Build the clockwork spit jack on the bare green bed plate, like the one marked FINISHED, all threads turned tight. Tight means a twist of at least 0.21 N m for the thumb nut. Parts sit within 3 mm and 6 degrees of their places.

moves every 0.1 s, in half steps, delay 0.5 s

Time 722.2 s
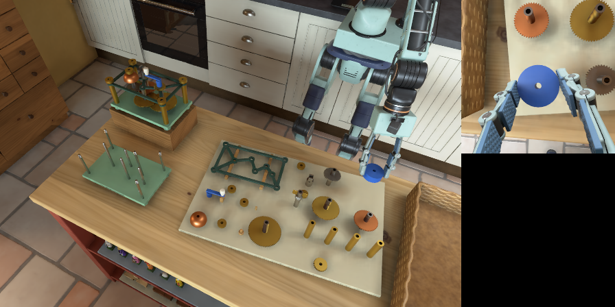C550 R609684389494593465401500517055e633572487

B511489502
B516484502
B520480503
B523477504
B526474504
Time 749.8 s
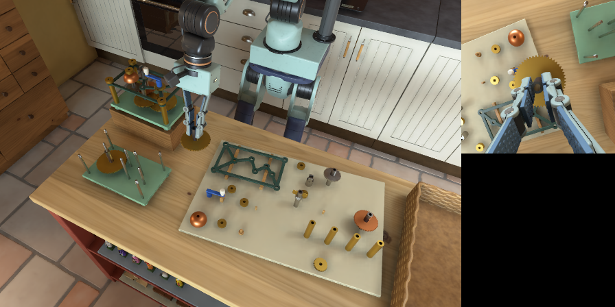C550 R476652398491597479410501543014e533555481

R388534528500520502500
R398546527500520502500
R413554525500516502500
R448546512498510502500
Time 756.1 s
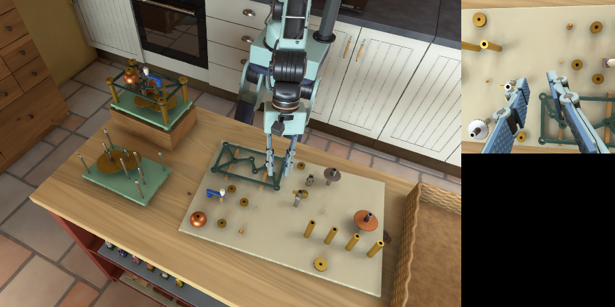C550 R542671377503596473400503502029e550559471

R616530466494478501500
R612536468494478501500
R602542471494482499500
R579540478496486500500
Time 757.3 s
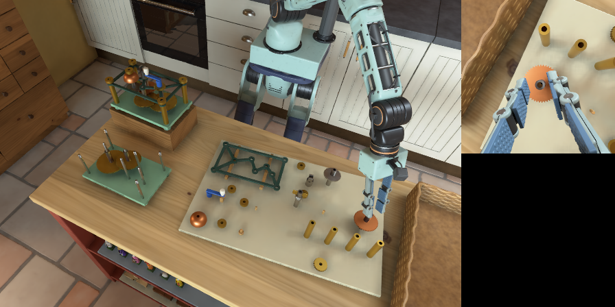C550 R601689359512594467406500465029e572578455

R500516502
R500532502
R500542500
R500538500
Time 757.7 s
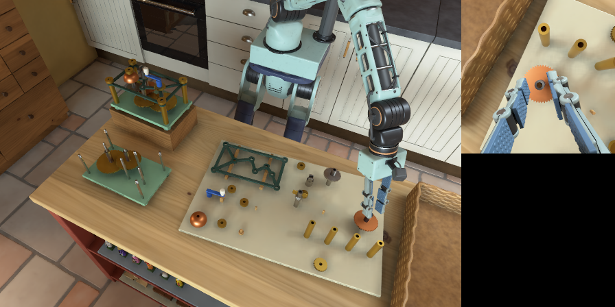C550 R601689359513594467406500465029e572578455

R500524500
R500510500
R500504500
hold
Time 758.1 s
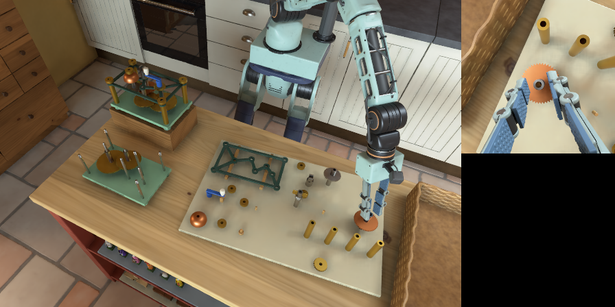C550 R601694359513594467406500465029e572579454

R500500500500500500471
hold
hold
hold
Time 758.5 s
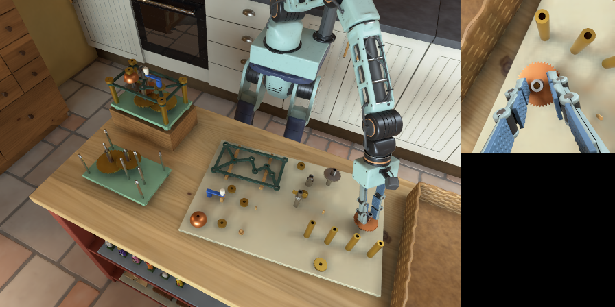C550 R601698359513594467406500465029e573582453

hold
hold
hold
hold
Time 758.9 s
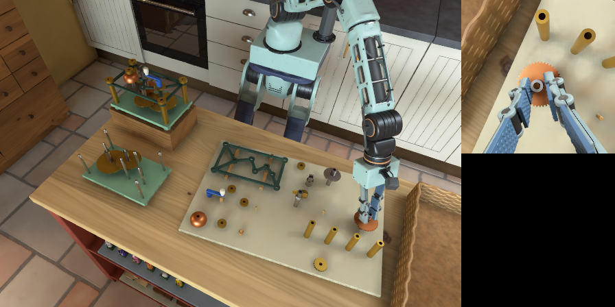C550 R601698359513594467406500465016e573582452

R500474500
R496448502
R473436507500506500500
R446440512500514500500
R416446517500522500500
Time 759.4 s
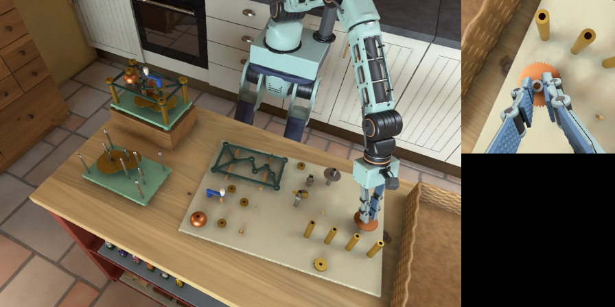C550 R601698359513594467406500465015e573582453

R395452523502528500500
R383456525502532500500
R383462525500532500500
R379464525500532500500
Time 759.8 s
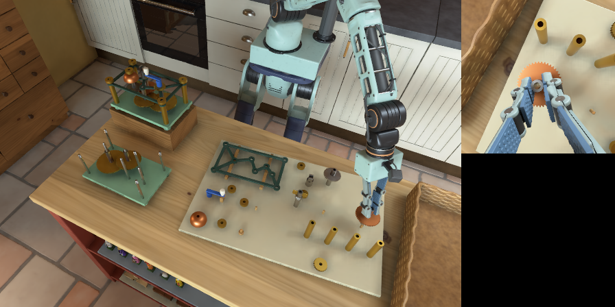C550 R599690360512593467406500467015e571577456

R381466525502532500500
R381468525502532500500
R383472525500532500500
R381472525500534502500
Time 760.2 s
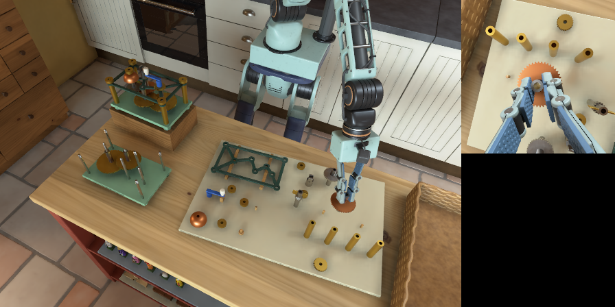C550 R577679365505594465401501487015e565566464

R376472527502534502500
R381474525500532500500
R379476525500532500500
R376478527500532502500e482500502
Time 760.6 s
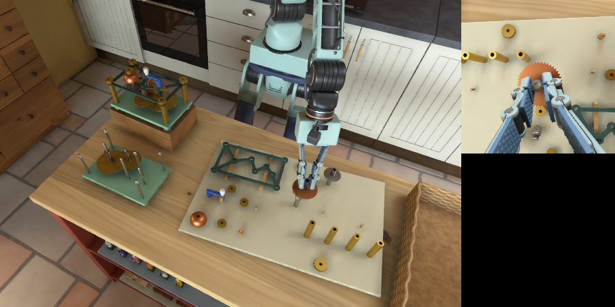C550 R551671370497594465401501511015e558559470

R383478525500532502500
R383480525500534502500
R378480527500534500500
R378484527500532500500
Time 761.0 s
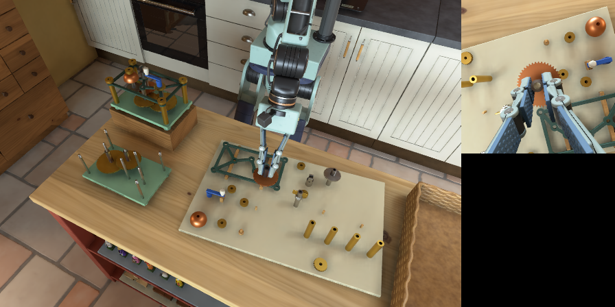C550 R520665377487594468408501539015e550556474

R378486527500532502500
R376486527500534502500
R376488527500534502500
R376490527500534502500
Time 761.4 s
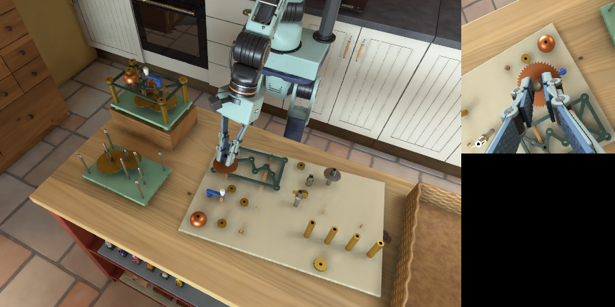C550 R497661382480594472419500558015e547557474

R378494527500532502500
R376500529500532502500
R381510525498532502500
R389522524498530502500
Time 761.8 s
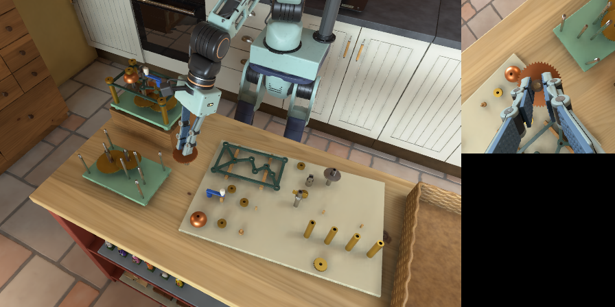C550 R470658388473594478436500577015e538561470

R407534520500526502500
R444532512500516502500
R477524504
R496510502
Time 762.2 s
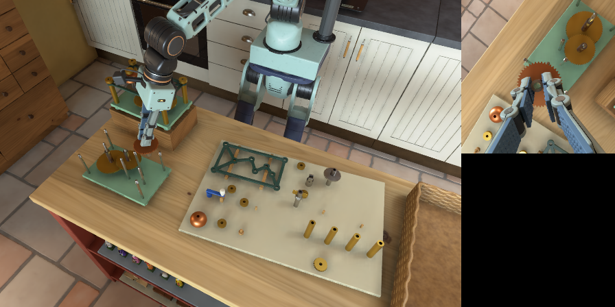C550 R439657395468594487460499592015e522574464

hold
hold
hold
R500504500500502500500
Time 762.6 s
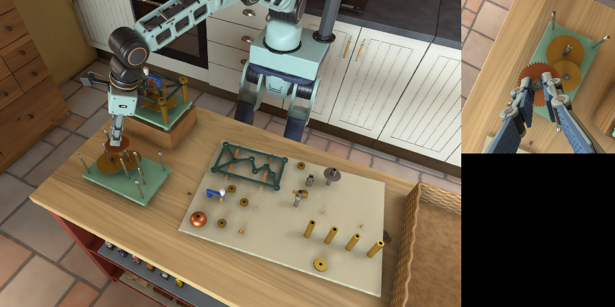C550 R422664399466594492476500597015e513584461

R498510500
R498514500
R500514502500500502500
R502512502
R502508500
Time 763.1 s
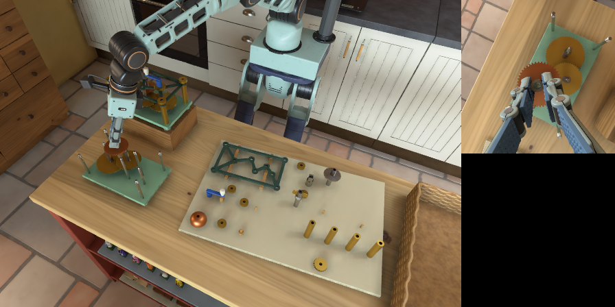C550 R422665399466594492476500597015e513584461

R500504500
hold
hold
R500514500
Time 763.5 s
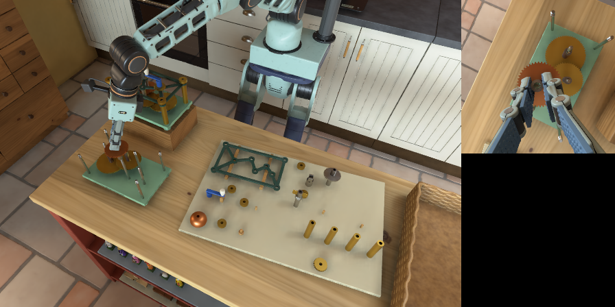C550 R422669400465593492476499597015e513585460

R500534500
R500550498
R500558498
R500562498
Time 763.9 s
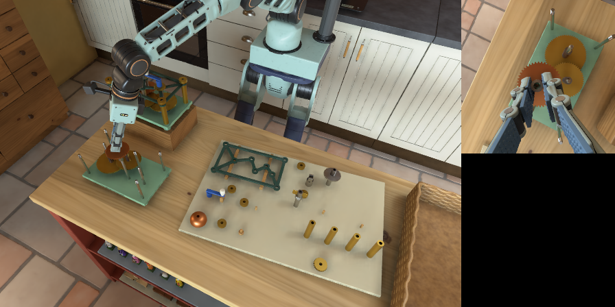C550 R422670400465593492476499597015e513585460

R500562498
R500558498
R498552498
R498536498
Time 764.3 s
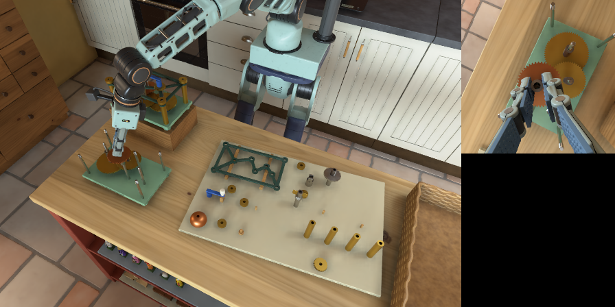C550 R422678400465593492476499597015e512589458

R498518498
R498506498
hold
hold
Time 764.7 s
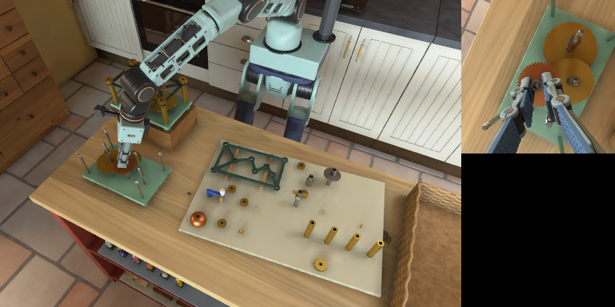C550 R422692400465593492476499597015e511594456

R498502498500500500510
hold
hold
hold
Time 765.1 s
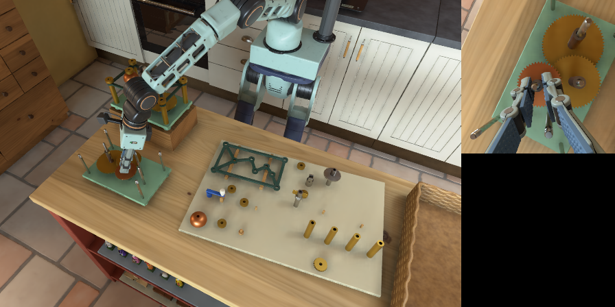C550 R422696400465593492476499597015e510596456

R500486500
R502462500
R502432500
R506410503e515462512
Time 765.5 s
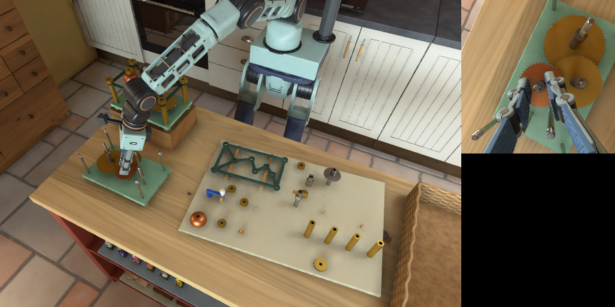C550 R422696399465593492476500597025e510596456

R523408494502494498507e525458511
R554428482506484497500
R582450471509478495500
R605466463509474495500
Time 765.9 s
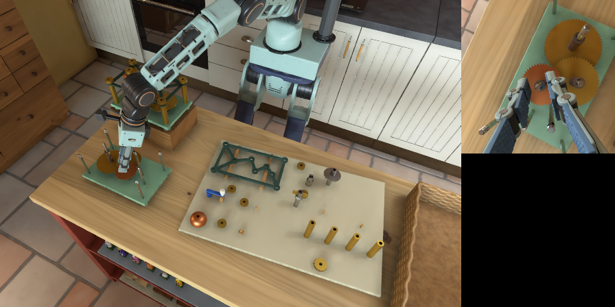C550 R422690399465593492476500597025e511594456

R615478460509470495500
R621488461511468493500
R617494461509468493500
R617500459509468493500
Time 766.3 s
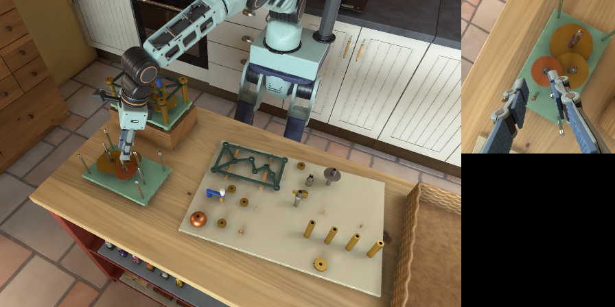C550 R433672396468594491466497594032e519582459

R615502460509468493500
R619506459507468495500
R617508461505468494500
R619510459505468492500
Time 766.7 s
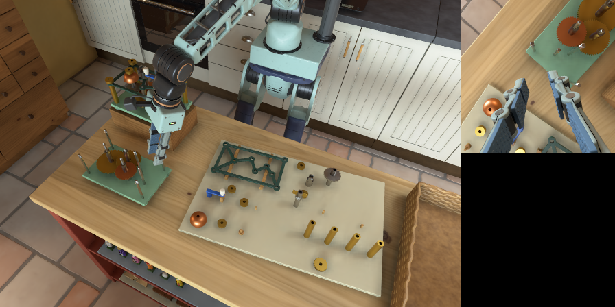C550 R459668387474596490444493583032e530575459

R617512459507468493500
R615514460505468494500
R617516461503468494500
R619518459503468494500
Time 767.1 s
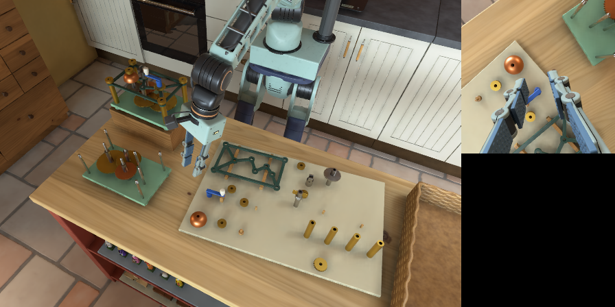C550 R481669379479597490428492569032e537573459

R617522459503468494500
R613524460503468494500
R613526462501468494500
R615530460501468494500
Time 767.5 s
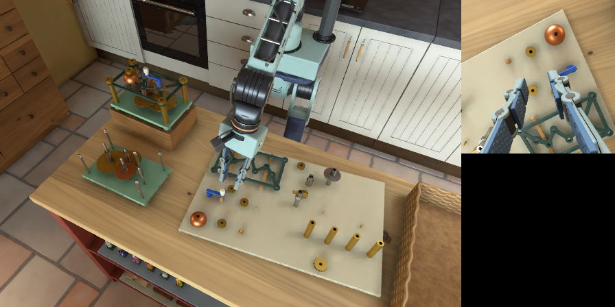C550 R507672370486598489413493549032e544574456

R609536462501468494500
R600546465498470496500
R573542474498480496500
R542532486498490498500
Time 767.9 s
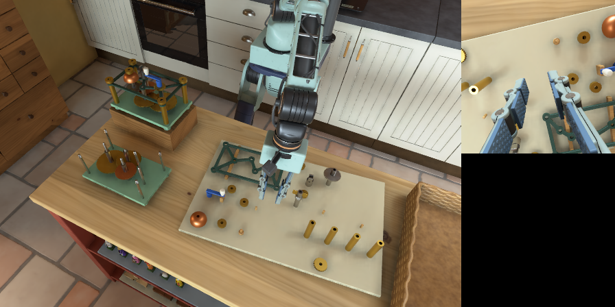C550 R533676360493599489403496525032e551580452

R511518495498496500500
hold
hold
hold
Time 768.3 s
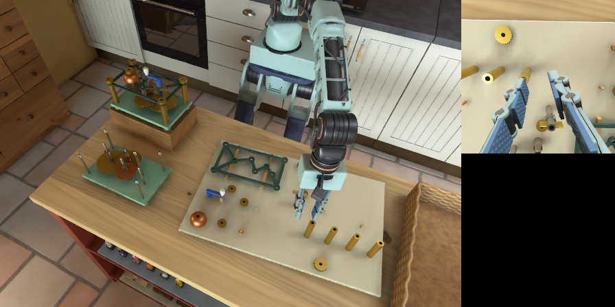C550 R556685352499599489400499503032e558590446

hold
hold
R498500500
hold
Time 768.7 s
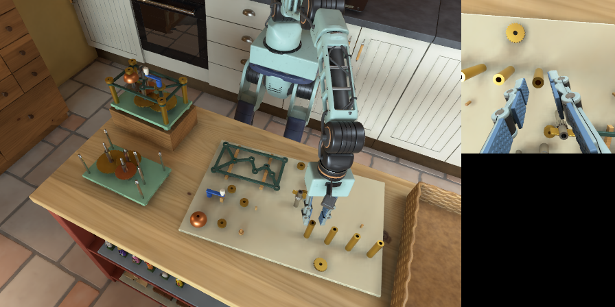C550 R559689351500599488400500500032e559594444

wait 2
R502508502500500498500
R504518502e506506497
R502532502
R502542502502498500500
R500538500
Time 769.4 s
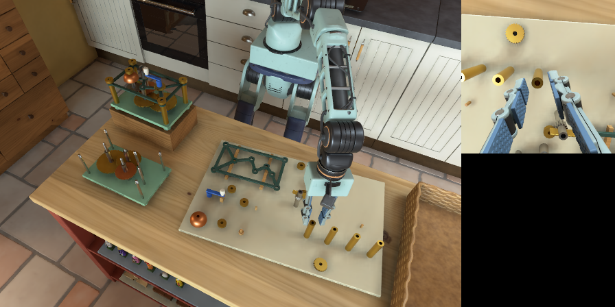C550 R559689351500599488400500500032e559594444

R500526500
R502512500
R502504500
hold
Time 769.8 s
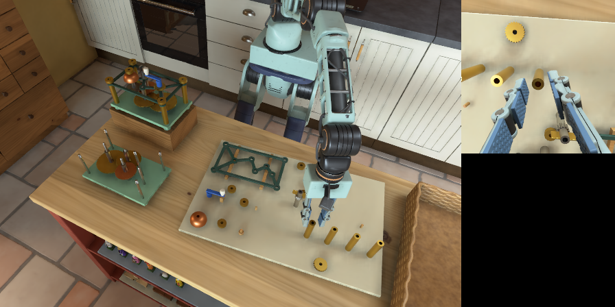C550 R560694352500599488400500499032e560597443

R500500500498500500468
hold
hold
hold
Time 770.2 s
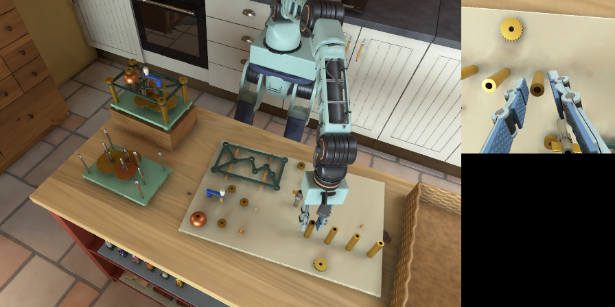C550 R560698352501599489400500499032e560598443

hold
hold
hold
hold
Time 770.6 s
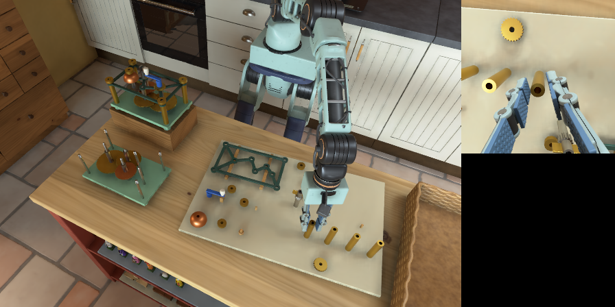C550 R560699352501599488400501499017e560598443

R500476500
R496452502
R479436512500504500500
R455436523502510500500
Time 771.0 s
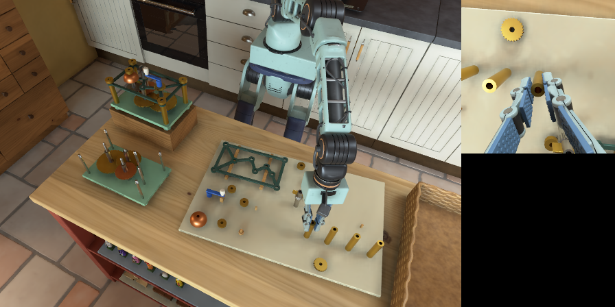C550 R560699352501599488400500499016e560598443

R428440536502516498500
R406450546500520498500
R396456551500522500500
R396460553502522500500
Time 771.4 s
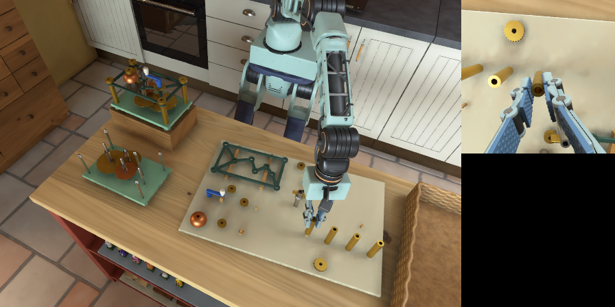C550 R559692352501599488400500499016e560595444

R394464553502522500500
R394468553502522500500
R391472554502522502500
R393474555502522502500
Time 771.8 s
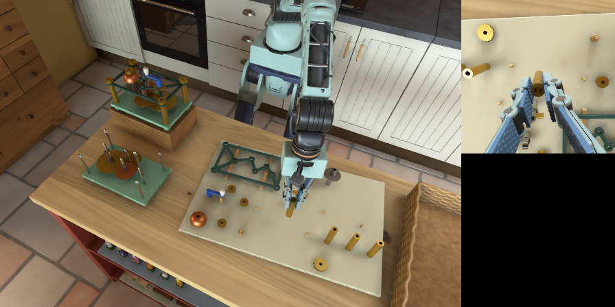C550 R539678362500599488401501514016e552578453

R391474554502524500500
R392476553502524500500
R392480553500522500500
R389484556500522500500e468492517
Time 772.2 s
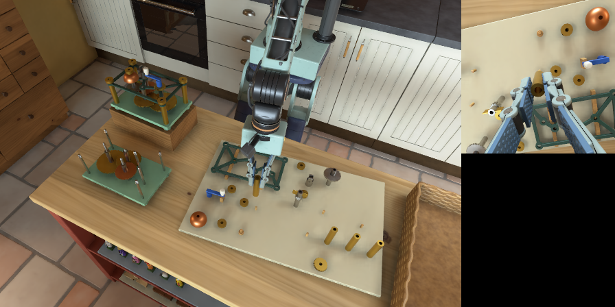C550 R516671374497599488405501531016e543570461

R389484556500524500500e466498512
R392486553502524502500
R389492554502522502500
R391498554500522500500
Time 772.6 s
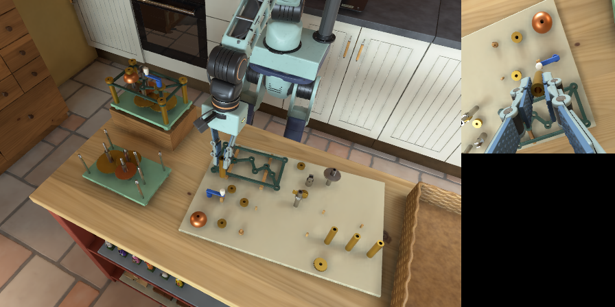C550 R495667385495599490411501545016e537566465

R398510551500522500500
R415520543500518502500
R447522526500512502500
R479516510500504502500
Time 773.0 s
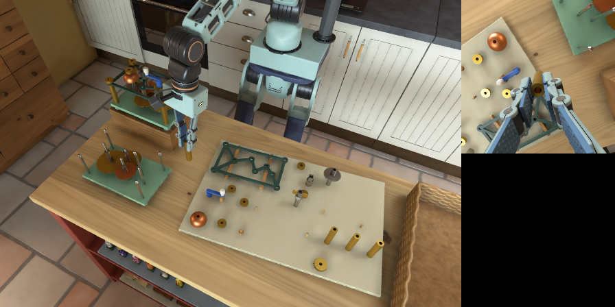C550 R467664398493599491421500562016e526566469

hold
hold
hold
hold
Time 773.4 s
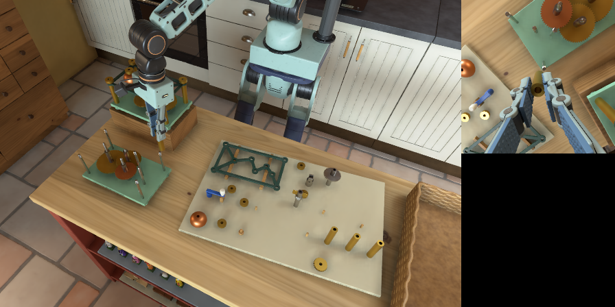C550 R450667408493599492430501571016e519569470

R500508498
R500516498
R500518498
R500514500
R500508500
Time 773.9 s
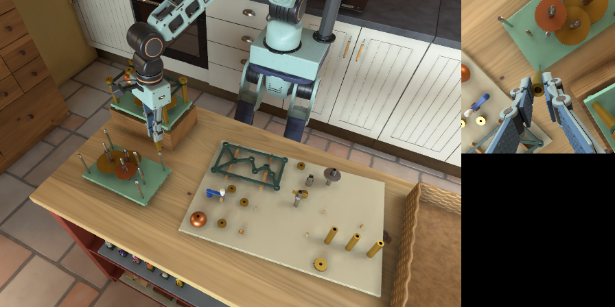C550 R448668408492599492431500572016e517570469

hold
hold
hold
R500520500
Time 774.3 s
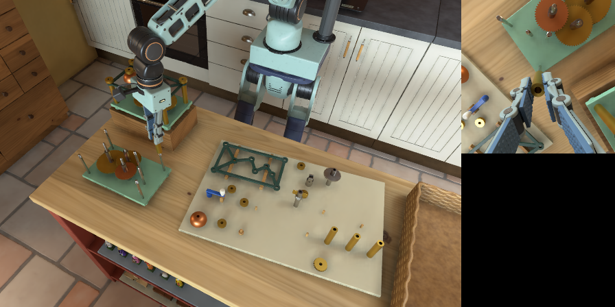C550 R448671408492599492430500572016e517572469

R500542500
R500562500
R500568500
R500572500
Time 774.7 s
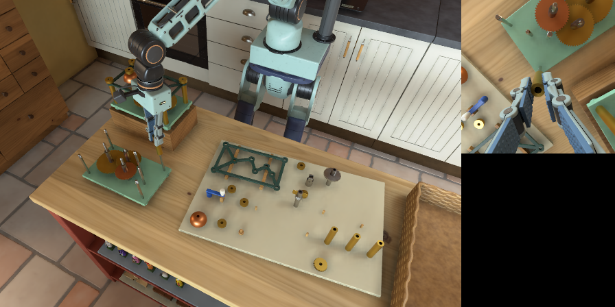C550 R448672408492599492430500572016e517572468

R500566500
R500548498
R500524498
hold
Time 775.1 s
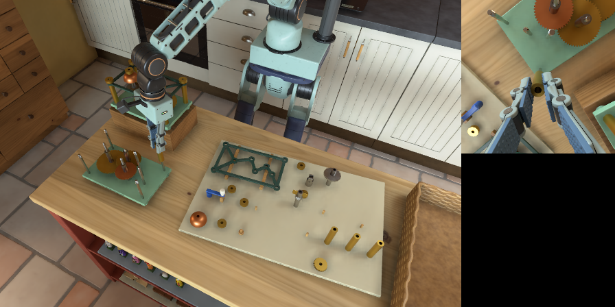C550 R449683408492599492430500572016e515575467

R498502498
hold
hold
R498504498500500500511
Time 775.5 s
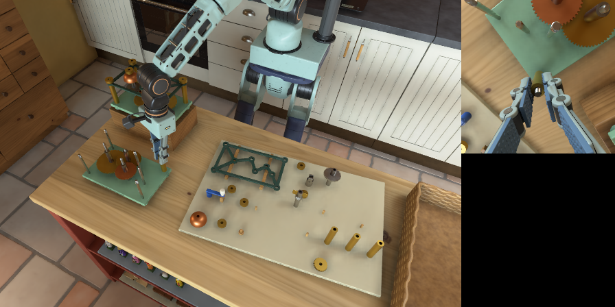C550 R449695408492599492431500572016e512581463

hold
R500502500
hold
R502484502
R500462500
R508442497498498500500
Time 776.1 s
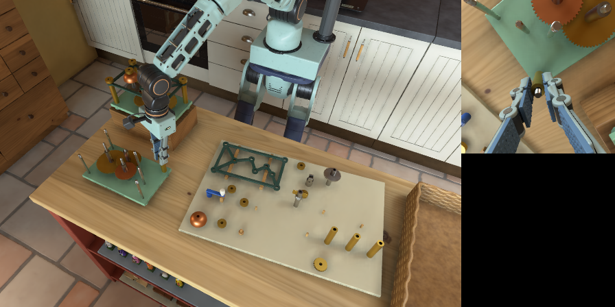C550 R448696408492599492431500572024e512581463

R525438489498494500500
R553442476500488500505
R583454461500482500500
R606464451500478498500
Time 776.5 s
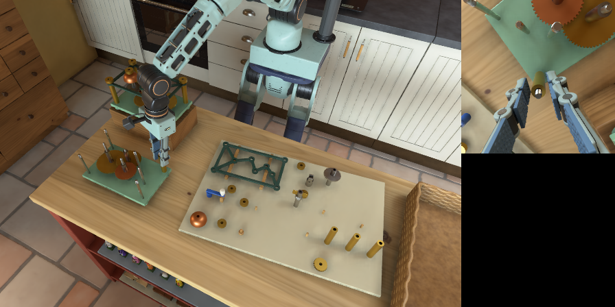C550 R448695408492599492431500572027e512581463

R612474448498476498500
R613480446498474500500e553482496
R610484448498474500500e551488494
R611486446498474498500
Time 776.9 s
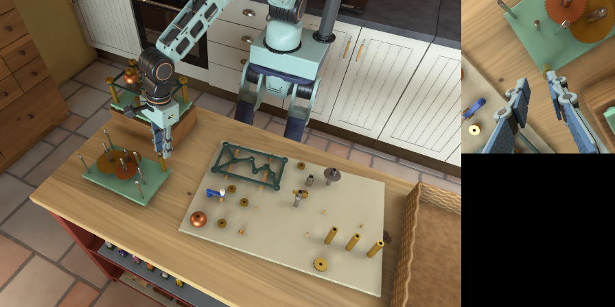C550 R454682405492599491427501569028e518573466

R615490446498474498500
R615494446496474500500
R612494448496476500500
R615496446496474500500
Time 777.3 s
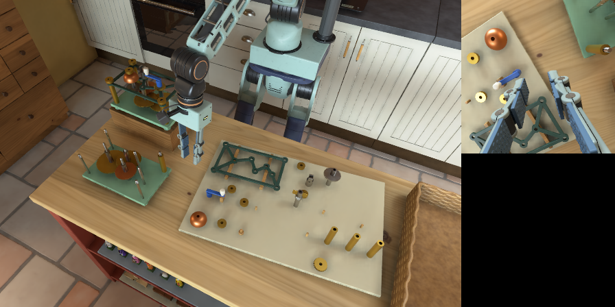C550 R481675392494599488415502552032e532567466

R613500444496474500500
R613504446496474500500
R615504446494474501500
R612508448494476501500
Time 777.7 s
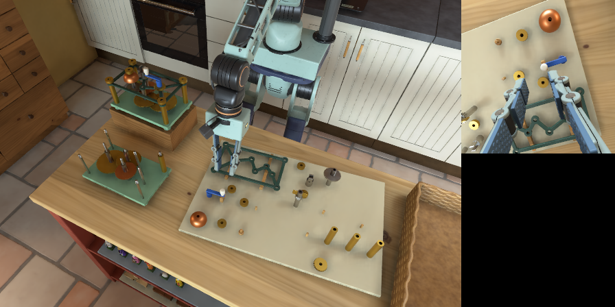C550 R506673380497599485406503534032e541566464

R615510446496474502500
R613518446496474502500
R611526446494476501500
R604536449494478499500
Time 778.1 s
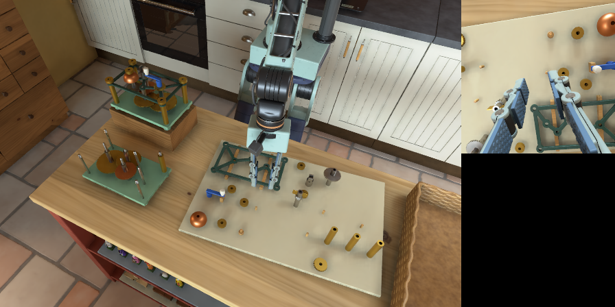C550 R528673369500598483402503517032e547569461

R591550456494480499500
R566552469496484502500
R532540485
R509524495496498500500
